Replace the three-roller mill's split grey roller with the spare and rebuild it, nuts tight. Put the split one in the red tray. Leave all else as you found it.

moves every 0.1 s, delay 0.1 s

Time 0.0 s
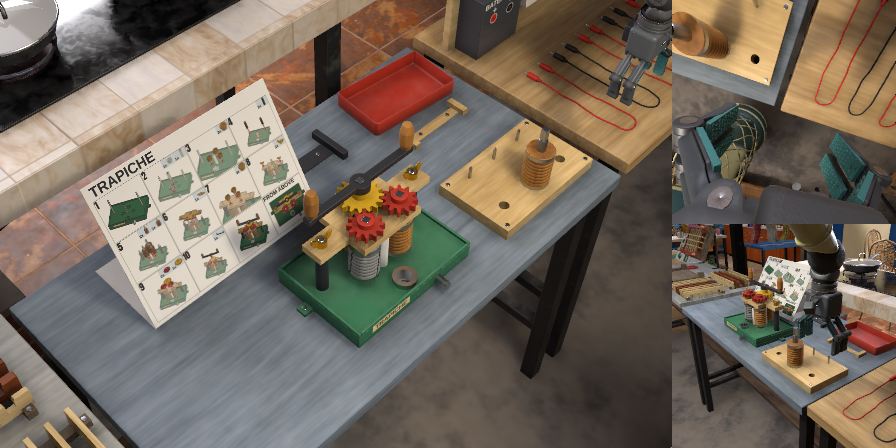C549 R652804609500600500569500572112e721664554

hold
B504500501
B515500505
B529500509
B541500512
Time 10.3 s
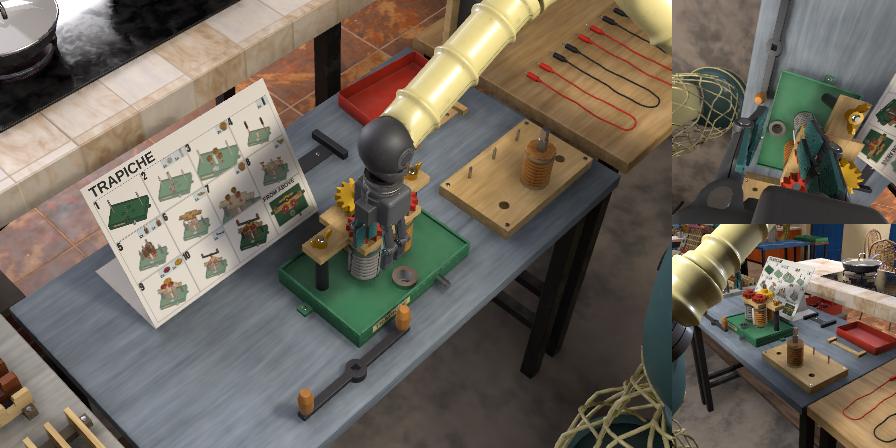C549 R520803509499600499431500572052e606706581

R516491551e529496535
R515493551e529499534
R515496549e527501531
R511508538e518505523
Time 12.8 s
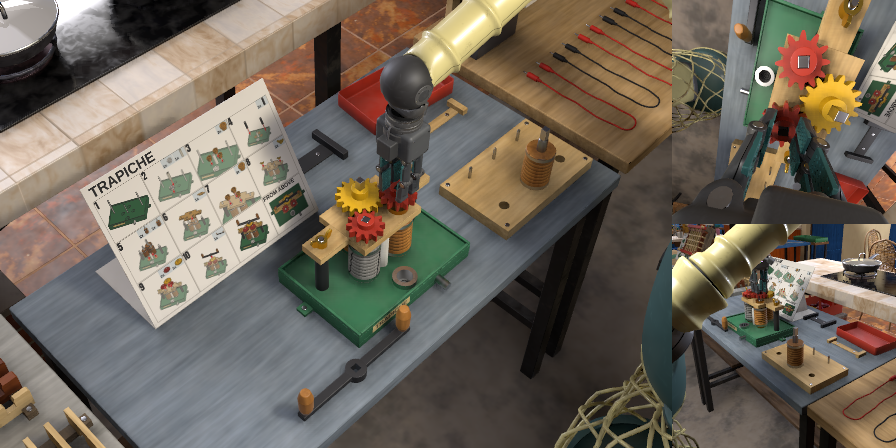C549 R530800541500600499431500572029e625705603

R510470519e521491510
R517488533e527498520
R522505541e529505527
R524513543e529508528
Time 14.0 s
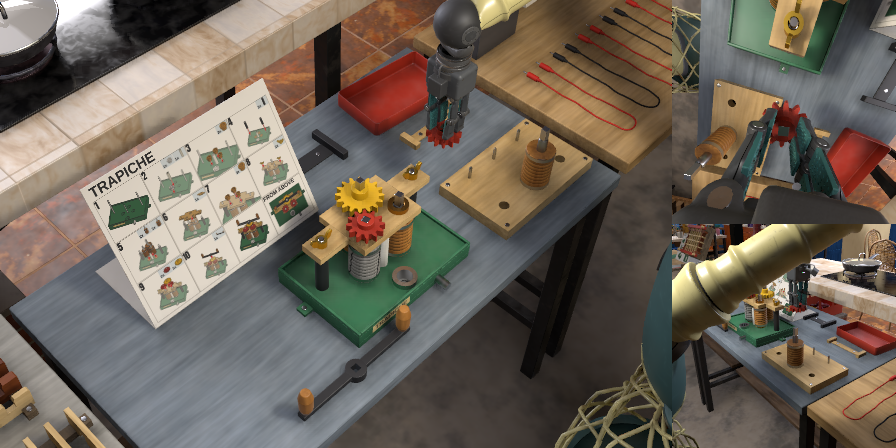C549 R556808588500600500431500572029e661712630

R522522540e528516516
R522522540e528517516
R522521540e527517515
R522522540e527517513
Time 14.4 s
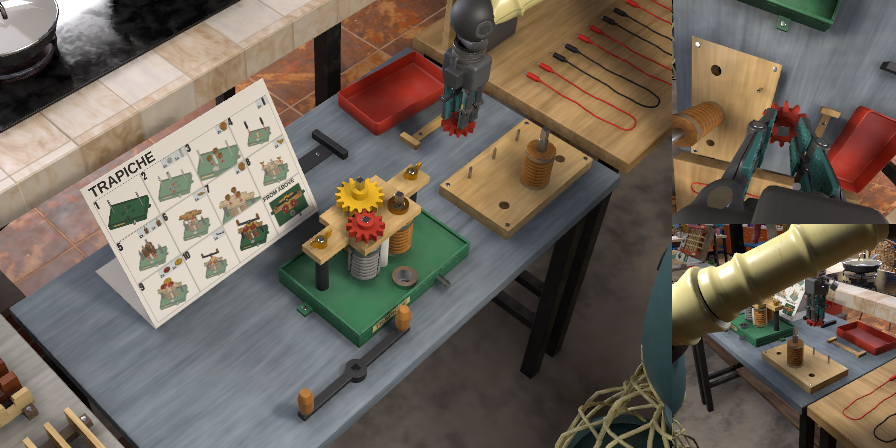C549 R566818606500600499431500572029e674720638

R522522540e526516511
R521523539e525517511
R519526536e521518510
R517532531e515518508
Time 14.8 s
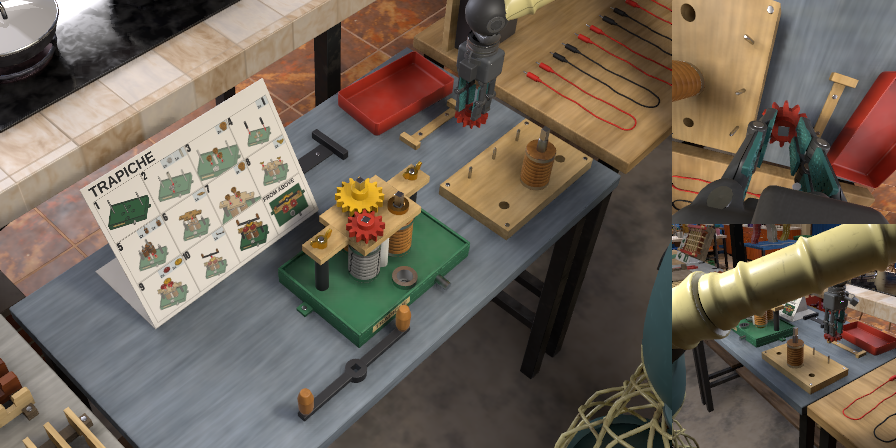C549 R576829624500600499431500572029e686728643

R510535518e504517506
R503535505e495516505
R500526499
R500517499500500500522
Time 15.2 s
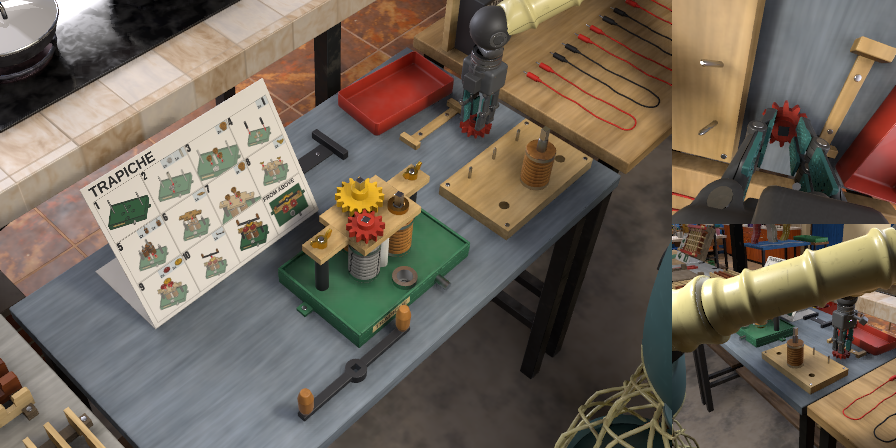C549 R580845630500600499431500572029e688736646

R500506499
hold
hold
hold
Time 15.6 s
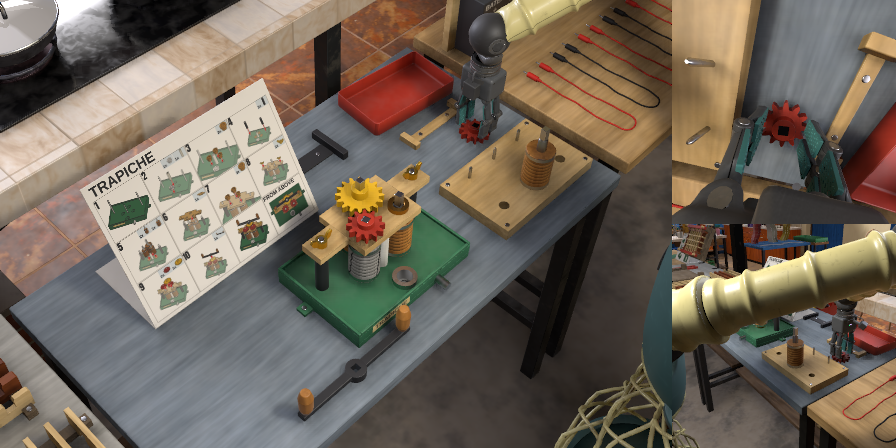C549 R580848630500600499431500572051e687737647

hold
R499485497
R496470493
R489463481e495484494
R482466470e485483492
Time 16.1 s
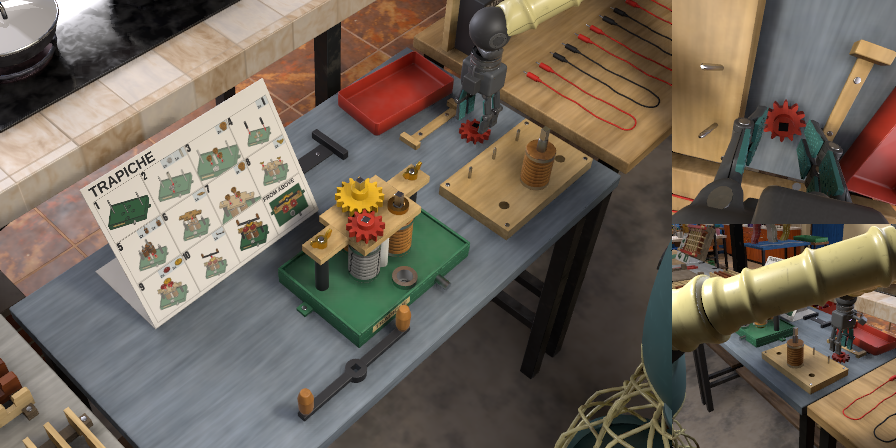C549 R579841629499600499431500572051e688734646

R477471463e476480489
R475475460e471482488
R475476459e469484487
R475477459e469484486
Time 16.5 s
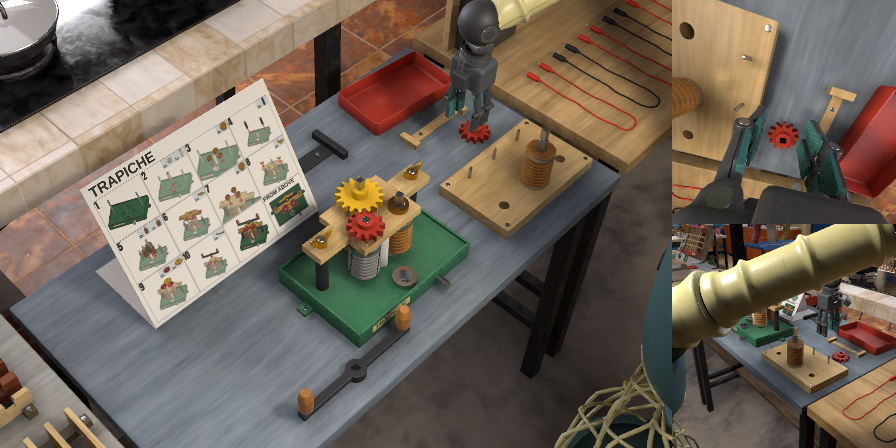C549 R570828614500600500431500572051e678726641

R474478458e469484485
R474479458e469485484
R475478459e469486482
R475478459e470486481
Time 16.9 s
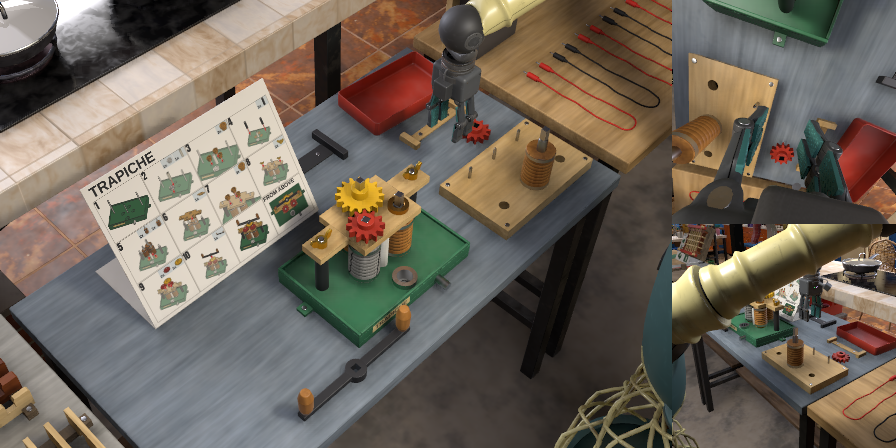C549 R558818596500600500431500572051e664718635

R475478459e470486480
R475478458e469487479
R474480458e469488477
R474482457e468490476
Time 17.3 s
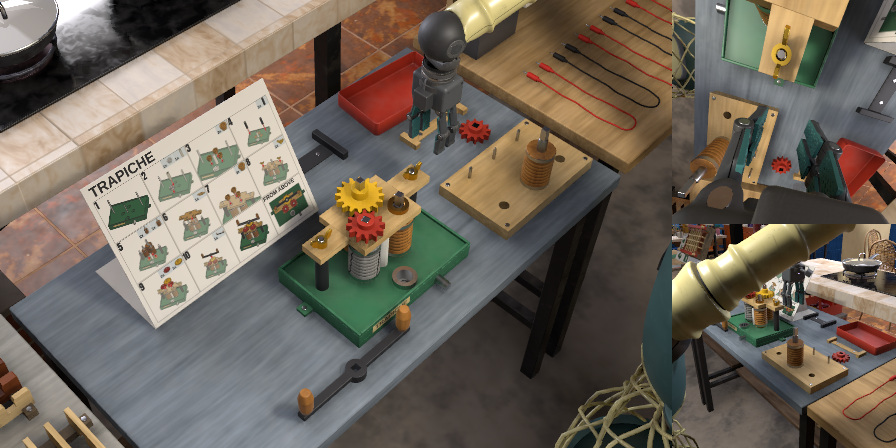C549 R547808578500600500431500572051e651712626

R474484457e468491475
R474485457e468492473
R473485456e468494472
R473486456e468495471
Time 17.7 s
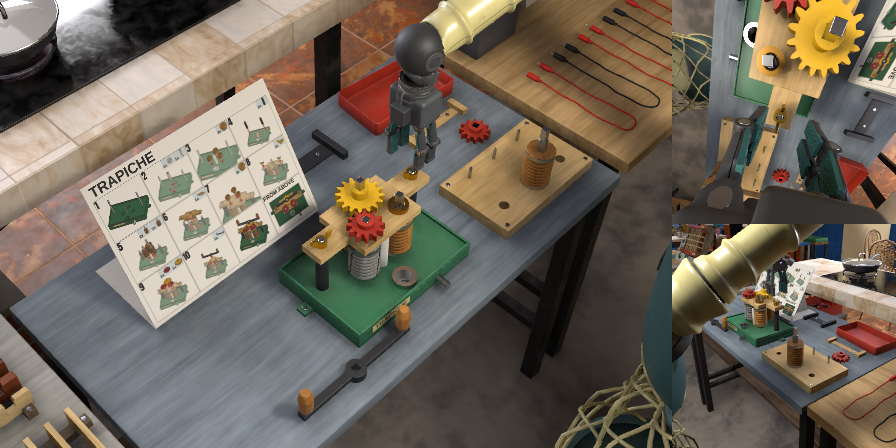C549 R535801559500600500431500572051e636708614

R473489456e468496469
R473494456e468499468
R473500455e467503468
R475507458e468506470
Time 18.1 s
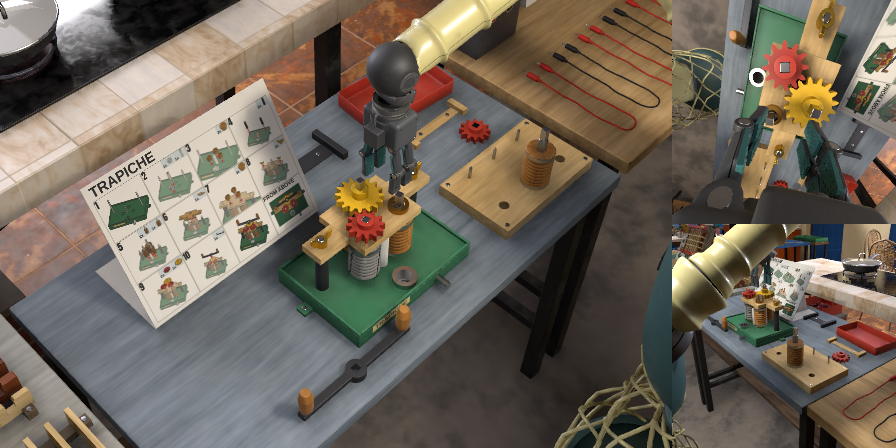C549 R523796540500600500431500572051e621706600

R482517470e475509479
R490525483e483512489
R496522494
R498513499
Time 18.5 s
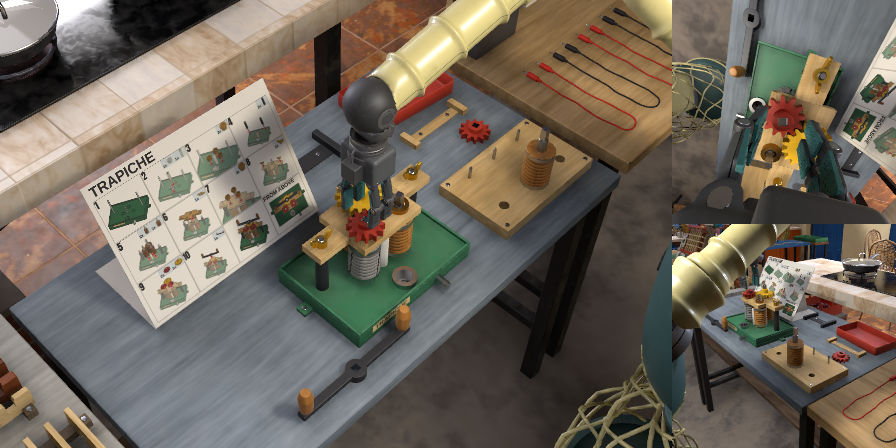C549 R514803526500600500431500572051e610710590

hold
hold
hold
R501500500500500500460
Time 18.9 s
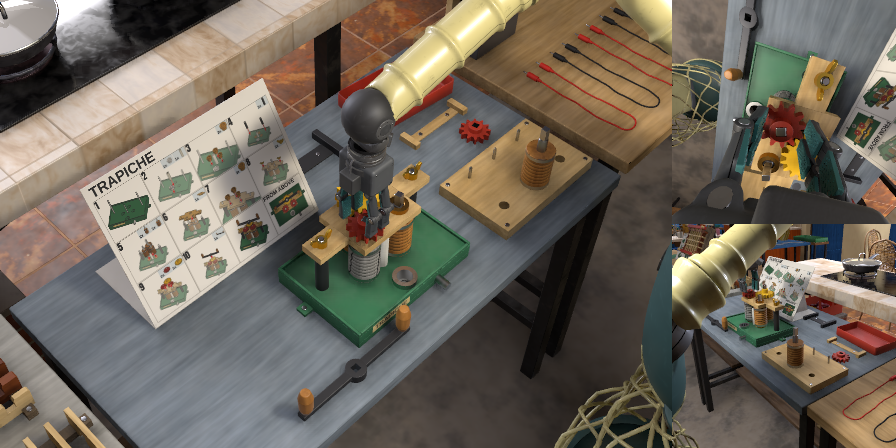C549 R514806526500600500431500572051e609711590

R500501500500500500460
R500501500500500500460
R500501500500500500470
hold
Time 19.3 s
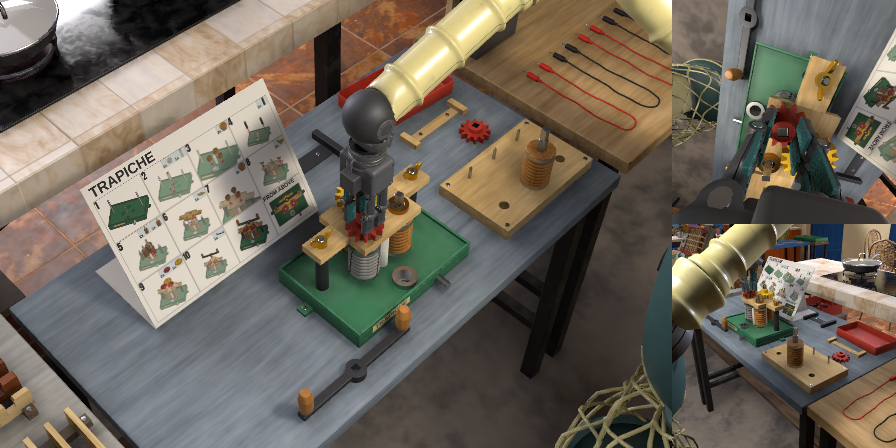C549 R514806526500600500431500572030e609711590

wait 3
R500490500
R500478500
R500462500e508487499
R499456504e511486501
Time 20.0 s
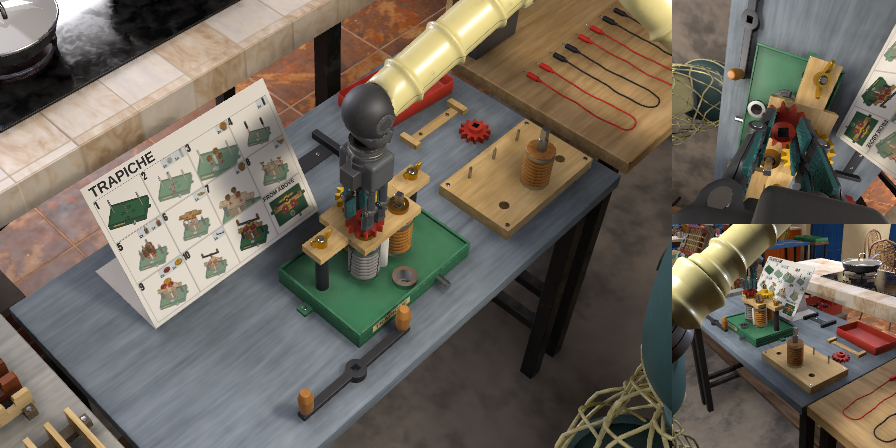C549 R514802526500600499431500572030e610709590

R497465521e512491508
R495482539e513500516
R493495550e512507521
R493502552e510510521
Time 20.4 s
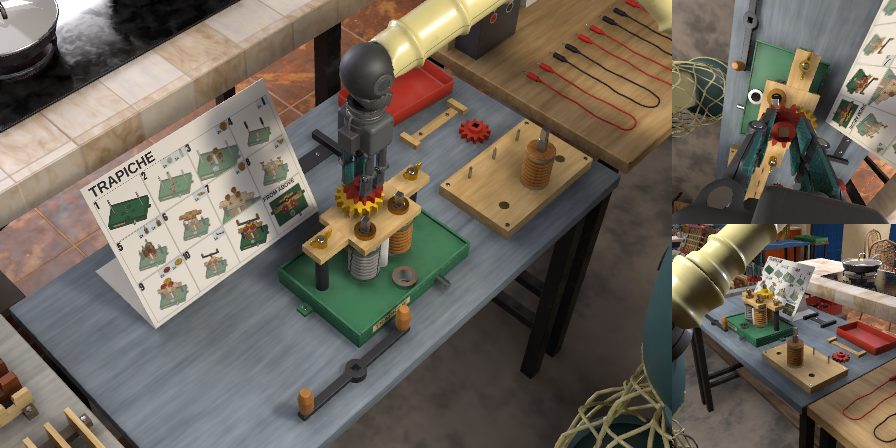C549 R513788535500600500431500572030e615706593

R493506551e509511520
R494510549e507513519
R493515548e506515518
R494520547e504517517
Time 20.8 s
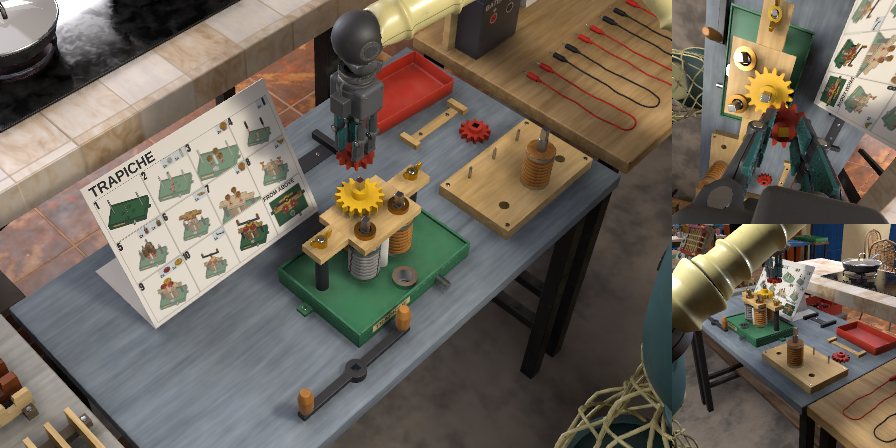C549 R510791557500600499431501572030e619711603

R494523546e503518516
R494522546e503519516
R494522546e502520515
R494522546e501519513
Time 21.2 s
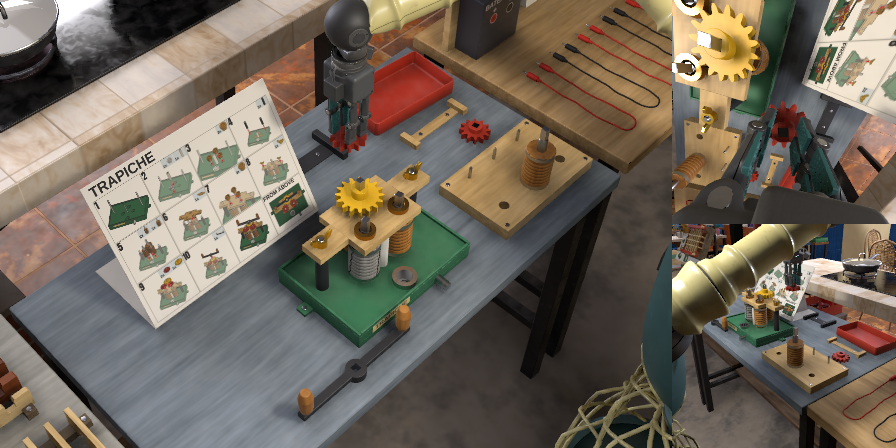C549 R507801578500600499431501572030e621720610

R494522546e501518511
R494522546e500519510
R493522545e499522510
R493523545
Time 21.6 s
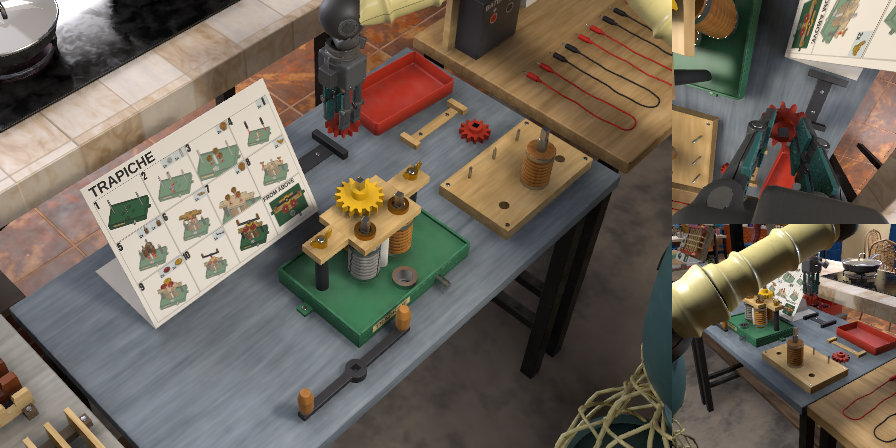C549 R505811599500600499431501572030e621729616

R494523546
R494522546
R493522546e494525504
R493523545e493527503
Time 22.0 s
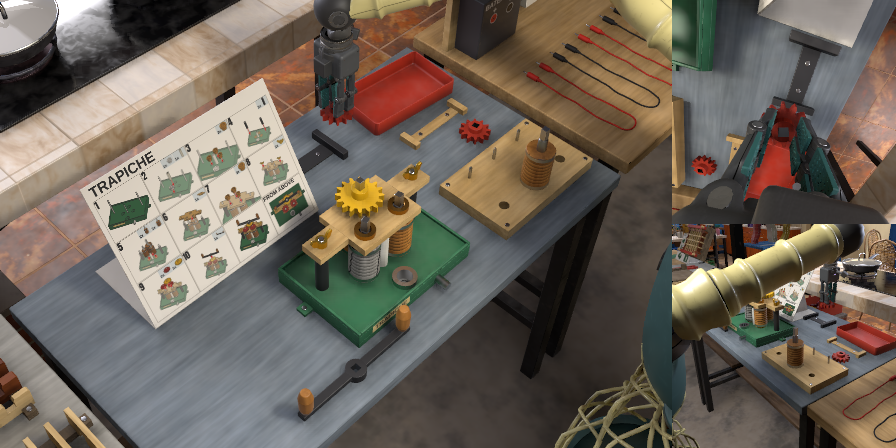C549 R503822620500600499431501572030e620739619

R494527541e492528502
R495531534
R497535520
R498536506
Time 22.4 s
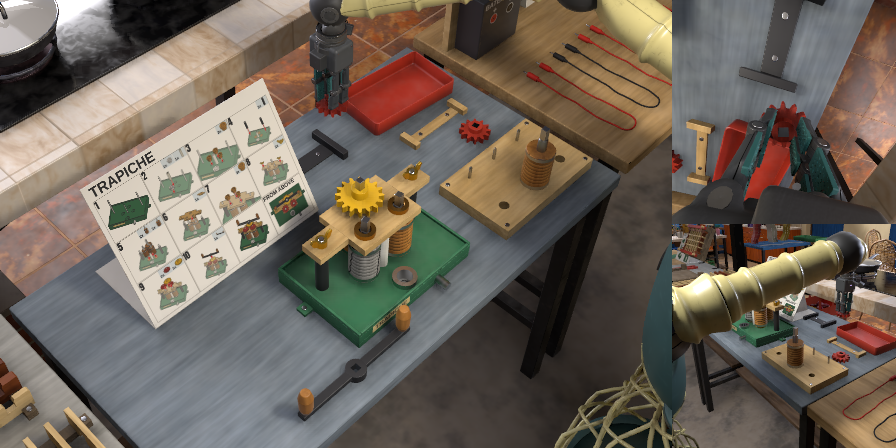C549 R500835638500600499431501572030e616752620

R499527499
R499517497500500500522
R499506498
hold
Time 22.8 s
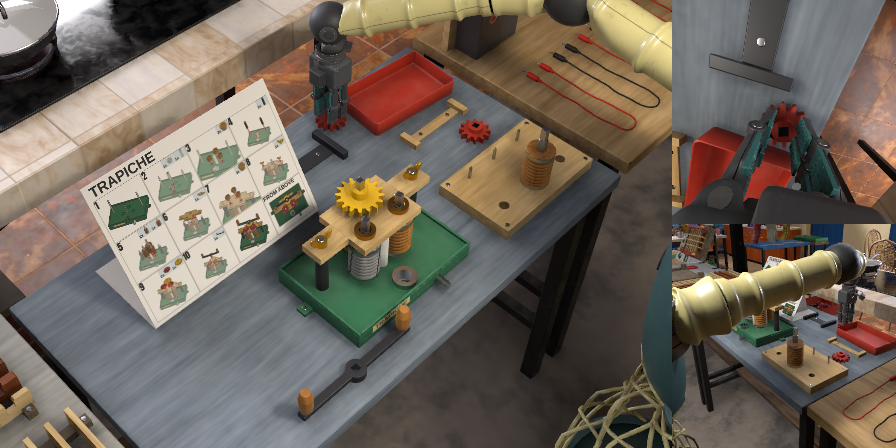C549 R500847640500600499431500572035e614758619

hold
R501500500
hold
hold
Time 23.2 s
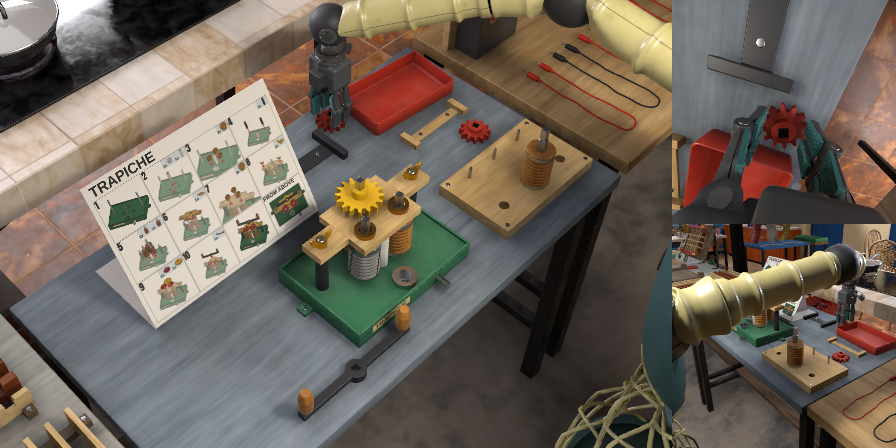C549 R500848640500600499431501572052e614758619

hold
R501486493e504492502
R502473484e508482503
R504468471e509474502
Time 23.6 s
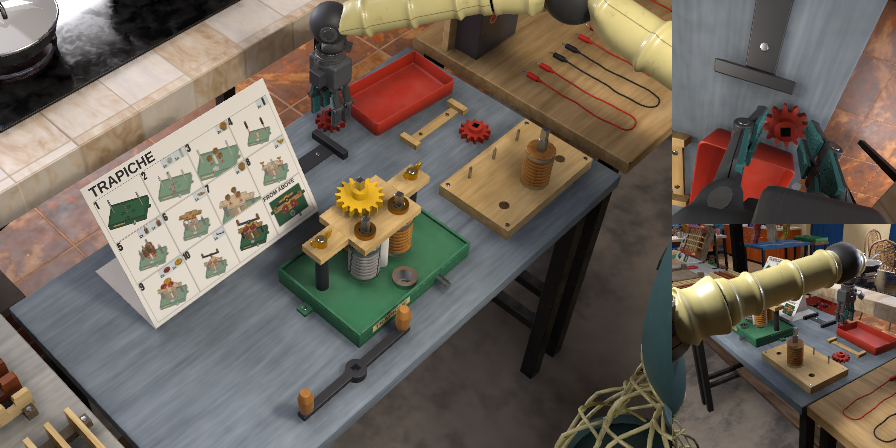C549 R500844638500600499431501572052e615757620

R505471460e509472500
R505473455e508474499
R506473454500500500500
R507473454
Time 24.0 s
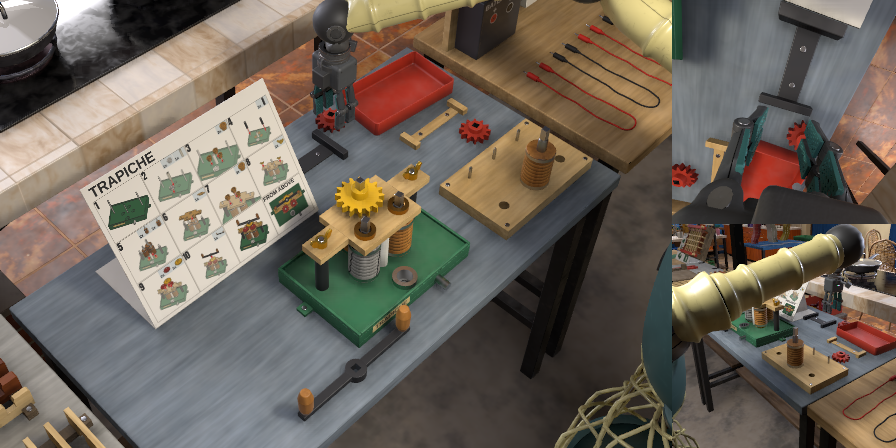C549 R502832621500600500431500572052e619745620

R507473454
R507474454e502478493
R506474454e501480492
R506474454e500479490
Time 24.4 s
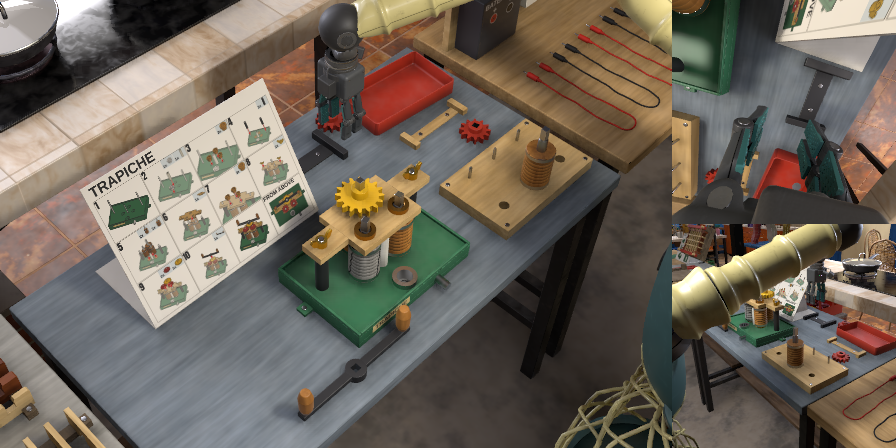C549 R505820601499600500431499572052e621733617

R506473454e499479489
R506473454e498479487
R506474454e497480486
R506474454e497480485
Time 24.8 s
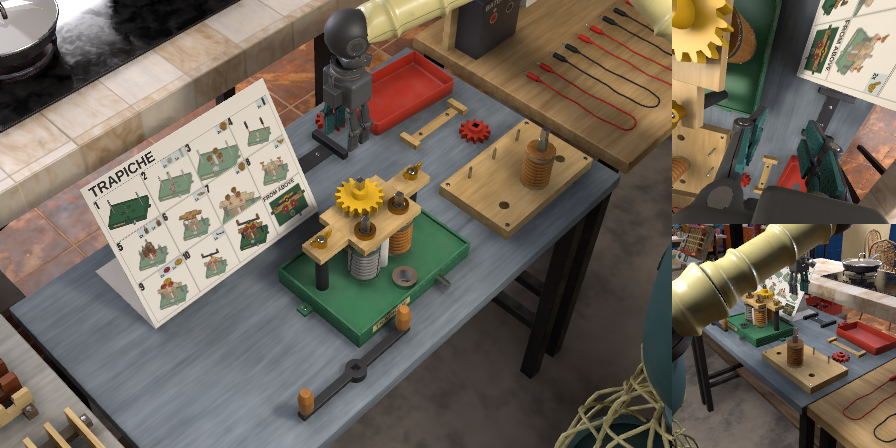C549 R507808580499600500431499572052e621724612

R506474454e496481484
R507475453e496481483
R507478453e495483483
R506491454e492489483
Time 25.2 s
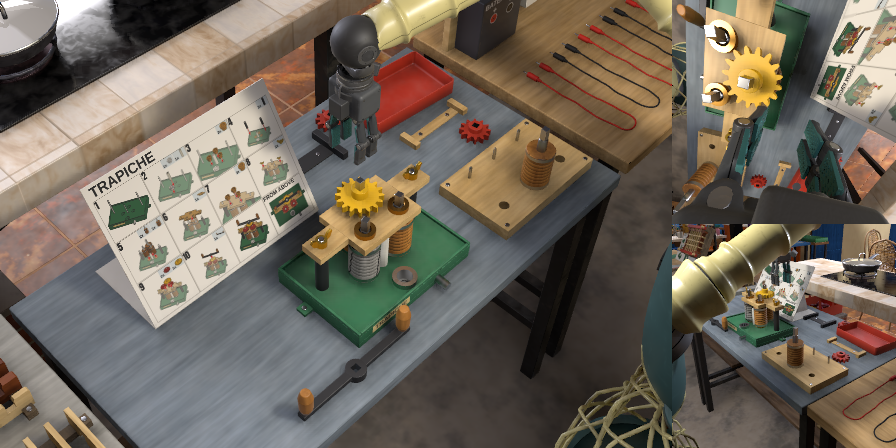C549 R510797560499600500431499572052e619714605

R505506458e489496485
R504520471e489504491
R502527486e491509498
R501522495e494509501
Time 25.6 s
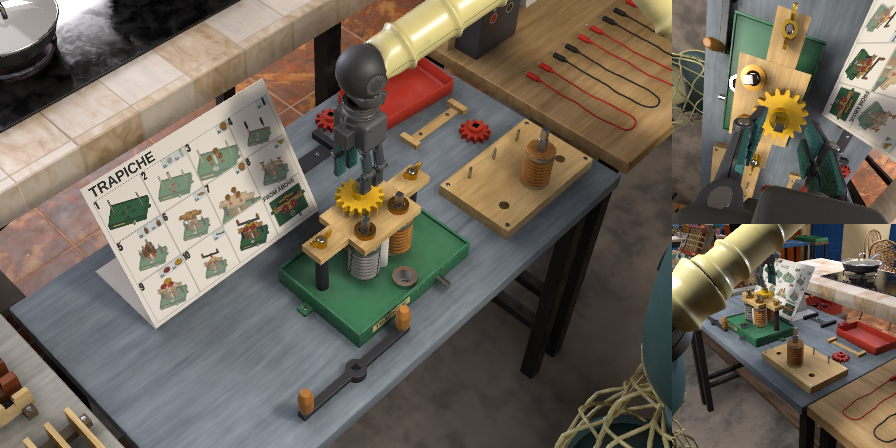C549 R512801544500600500431500572052e615712599

R500512498
R500505499
hold
hold
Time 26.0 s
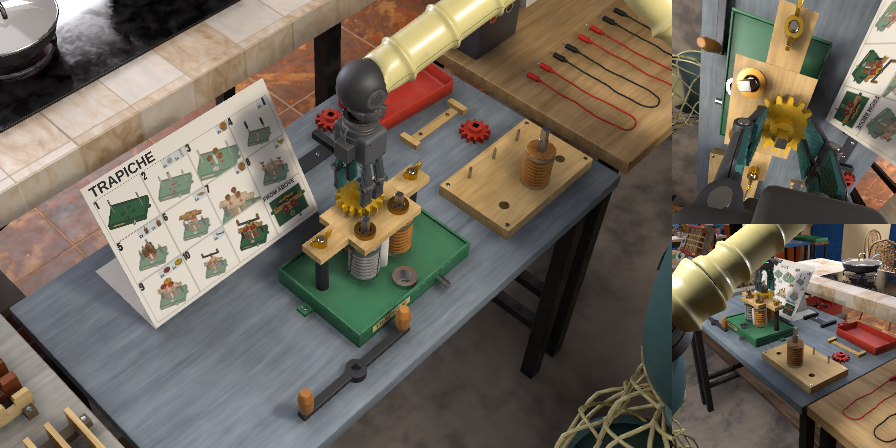C549 R512806543500600500431500572052e613714599

R500500501500500500460
R500500500500500500460
R500500500500500500460
R500500500500500500462
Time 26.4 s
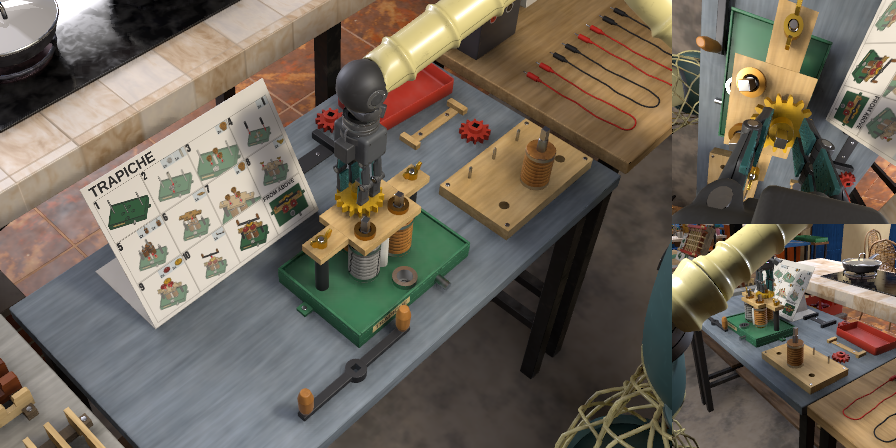C549 R512806544500600500431500572030e613715599

hold
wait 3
R500490500
R500477500
R500460499e508485496
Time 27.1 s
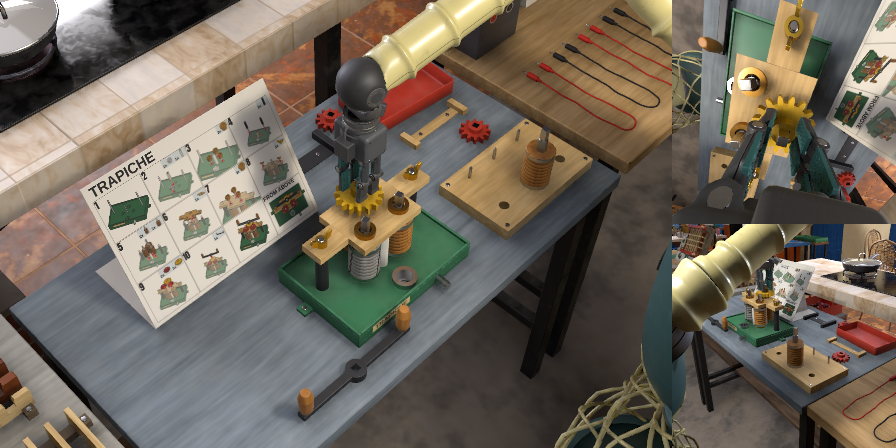C549 R512804544500600499431500572030e614714599

R500447499e510482496
R502444503e512480496
R505451509e515481500
R513480521e519492513
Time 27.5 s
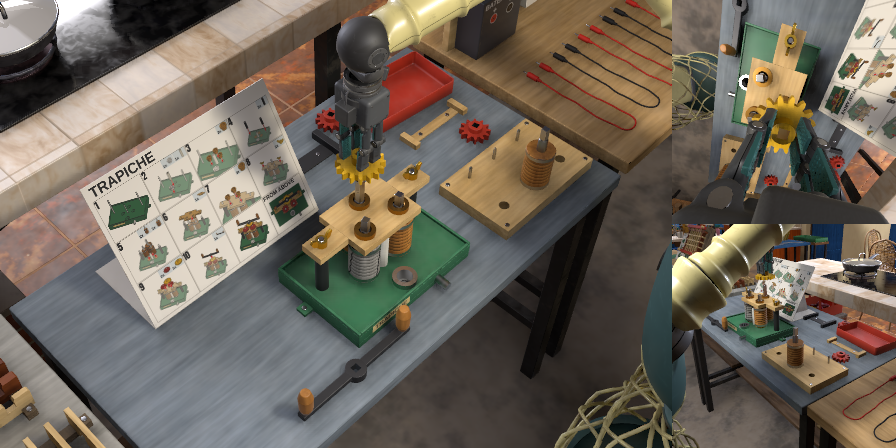C549 R512783545500600500431500572030e618707598

R520508535e522503525
R523526541e523510530
R522528540e523511529
R522527537e522512527
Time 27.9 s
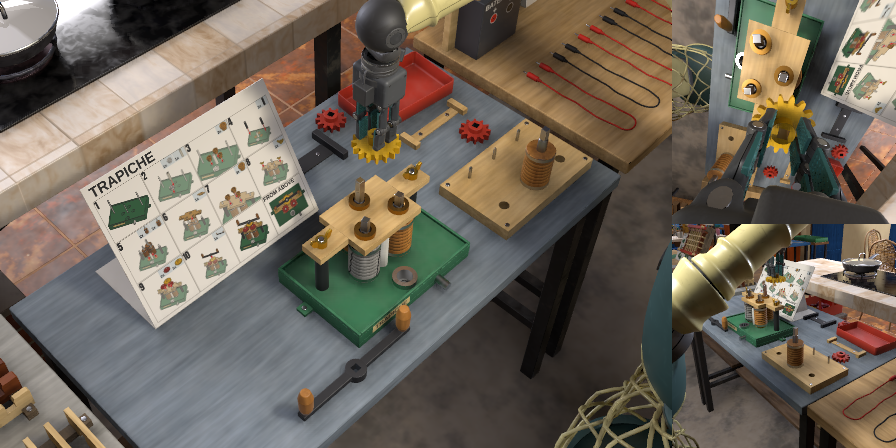C549 R521788560499600499431500572030e628707607

R522527537e522513526
R522529539e522513525
R522530538e522514524
R520533534e519516521
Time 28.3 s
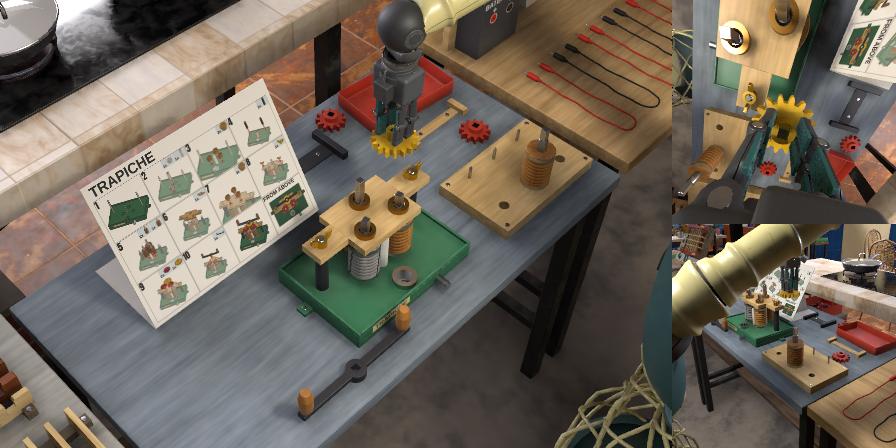C549 R531802577499600499431500572030e638712619

R518537530e515518519
R516540528e511520517
R514542526e509520515
R512546519e503522512
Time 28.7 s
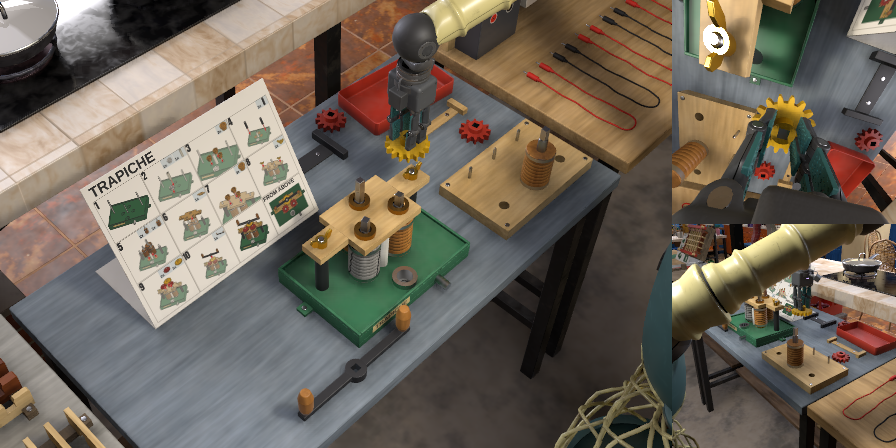C549 R539819590500600499431500572030e645721628

R508547512e497523509
R504545507e493522506
R502540504e492519504
R502528502e493514502
